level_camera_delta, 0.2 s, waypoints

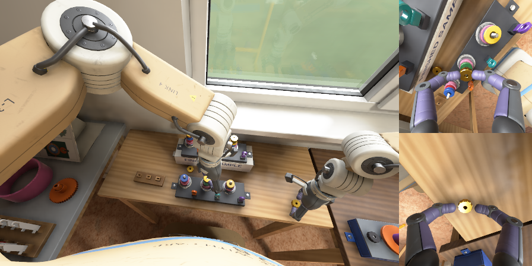R 326 580 141, 0 100 0, 61 0 79, 33, tips 0 -25 130, 0 24 130. L 26 517 205, -1 100 1, 47 1 -88, 18, tips 0 19 130, 0 -16 131. Base. Camera 585, 0 79 61, 100 0 0

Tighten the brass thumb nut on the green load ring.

R500501500500500500501t500499500i500500500 L504500498499553500486t500484489i500528480 B500500500
